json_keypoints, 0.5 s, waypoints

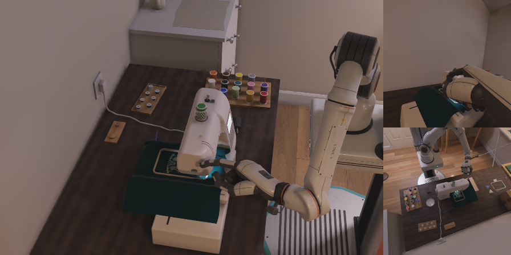R 466 415 921, 72 -2 -69, 48 -71 52, 0, tips 47 112 136, 41 158 171, 8 56 98, -16 52 89, -32 52 82. Base. Camera 372 1436 2060, 13 -75 -65, -99 -16 0
{"arm": {"points": [379.5, 417.7, 1004.0, 461.1, 422.4, 915.5, 470.7, 408.2, 925.8], "thumb": [46.7, 111.7, 135.8], "index": [41.2, 158.2, 171.0], "middle": [7.6, 55.5, 98.0], "ring": [-15.6, 52.1, 88.8], "little": [-31.7, 52.1, 82.5]}, "base": [0.0, 0.0, 0.000]}

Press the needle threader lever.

{"arm": {"points": [398.2, 406.5, 988.3, 479.6, 411.4, 899.7, 489.2, 397.2, 910.0], "thumb": [46.9, 111.0, 133.8], "index": [41.2, 156.0, 171.9], "middle": [7.7, 57.1, 90.7], "ring": [-14.4, 53.9, 83.4], "little": [-31.0, 52.7, 77.5]}}
